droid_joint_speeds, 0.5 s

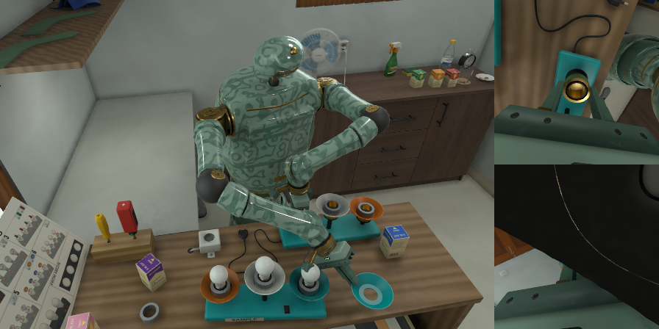R joints 101 28 -115 87 -141 36 -38, 663 -78 91, 64 35 -69, -60 -34 -72, 3. L joints 109 -4 -106 94 -107 87 -39, 386 -85 110, -1 1 -100, -94 33 1, 47. Torso joints 279. Base. Camera 1027 -581 949, -71 35 -61, 47 88 -3

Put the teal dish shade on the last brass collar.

[0.00, 0.00, 0.00, 0.00, 0.00, 0.00, 0.00, 0.97, -0.09, -0.02, -0.07, -0.03, -0.06, -0.08, 0.04, 0.62, 0.000, 0.000, 0.000, 0.000]
